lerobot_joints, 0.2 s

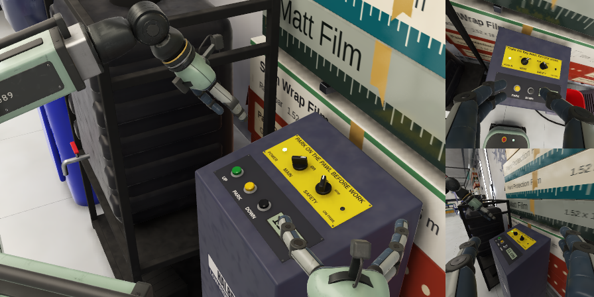R joints 42 89 96 85 -98 0, 568 -310 1154, 54 83 -9, 84 -55 -2, 126, tips 0 -75 146, 12 74 147, -12 74 147. L joints -4 104 18 2 -69 104, 614 118 1090, 58 -8 -81, 11 -98 17, 54, tips 0 42 146, 12 -29 147, -12 -29 147. Torso joints 672. Camera 213 -712 1666, 34 73 -59, 90 -43 -2
{"right_j1.pos": 41.6, "right_j2.pos": 89.4, "right_j3.pos": 96.2, "right_j4.pos": 84.8, "right_j5.pos": -98.5, "right_j6.pos": -0.3, "right_grip.pos": 100, "right_thumb_x.pos": 0.0, "right_thumb_y.pos": -74.9, "right_thumb_z.pos": 145.6, "right_index_x.pos": 11.5, "right_index_y.pos": 73.6, "right_index_z.pos": 146.7, "right_middle_x.pos": -11.5, "right_middle_y.pos": 73.6, "right_middle_z.pos": 146.7, "left_j1.pos": -4.5, "left_j2.pos": 104.2, "left_j3.pos": 17.9, "left_j4.pos": 1.9, "left_j5.pos": -68.8, "left_j6.pos": 103.9, "left_grip.pos": 43, "left_thumb_x.pos": 0.0, "left_thumb_y.pos": 41.7, "left_thumb_z.pos": 145.8, "left_index_x.pos": 11.5, "left_index_y.pos": -29.1, "left_index_z.pos": 146.7, "left_middle_x.pos": -11.5, "left_middle_y.pos": -29.1, "left_middle_z.pos": 146.7, "t1.pos": 671.6}

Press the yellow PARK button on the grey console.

{"right_j1.pos": 41.6, "right_j2.pos": 89.4, "right_j3.pos": 96.3, "right_j4.pos": 84.9, "right_j5.pos": -98.5, "right_j6.pos": -0.3, "right_grip.pos": 100, "right_thumb_x.pos": 0.0, "right_thumb_y.pos": -74.9, "right_thumb_z.pos": 145.6, "right_index_x.pos": 11.5, "right_index_y.pos": 73.6, "right_index_z.pos": 146.8, "right_middle_x.pos": -11.5, "right_middle_y.pos": 73.6, "right_middle_z.pos": 146.8, "left_j1.pos": -8.9, "left_j2.pos": 96.3, "left_j3.pos": 11.7, "left_j4.pos": -5.1, "left_j5.pos": -57.5, "left_j6.pos": 111.4, "left_grip.pos": 29, "left_thumb_x.pos": 0.0, "left_thumb_y.pos": 29.7, "left_thumb_z.pos": 145.8, "left_index_x.pos": 11.5, "left_index_y.pos": -24.1, "left_index_z.pos": 146.7, "left_middle_x.pos": -11.5, "left_middle_y.pos": -24.1, "left_middle_z.pos": 146.7, "t1.pos": 671.6}
